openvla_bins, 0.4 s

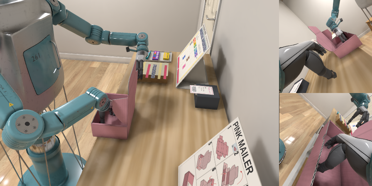R -146 122 1026, 0 83 56, 32 -53 79, 80, tips 15 -1 124, 21 95 125, 4 94 125. L -1 -89 1165, -1 99 13, 1 -13 99, 80, tips 15 1 124, 21 -94 125, 4 -95 125. Base. Camera 1489, 1 -83 -56

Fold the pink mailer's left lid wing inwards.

127 131 130 128 128 128 214 129 129 129 128 128 128 129 129 128 136 144 106 121 135 133 212 128 128 128 128 128 128 128 128 128 128 128 128
